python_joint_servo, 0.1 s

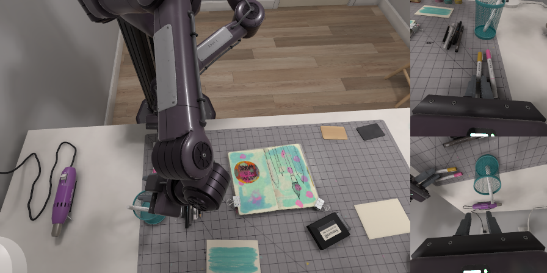R joints 116 -2 132 68 47 82 -24, 466 -477 197, -62 -31 -72, 54 -84 -10, 34. L joints 66 -18 -107 81 -26 -52 -72, 346 -337 17, 49 -58 -65, -76 -65 0, 10. Torso joints 634. Camera 656 -494 718, -30 36 -88, 76 65 1
right.servo_j([2.020, -0.044, 2.303, 1.183, 0.816, 1.437, -0.416])
right.gripper.move(0.034)
left.servo_j([1.149, -0.320, -1.875, 1.413, -0.451, -0.901, -1.257])
left.gripper.move(0.010)
torso.move(0.634)

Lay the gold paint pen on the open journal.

left.servo_j([1.148, -0.317, -1.869, 1.417, -0.461, -0.902, -1.255])
left.gripper.move(0.000)
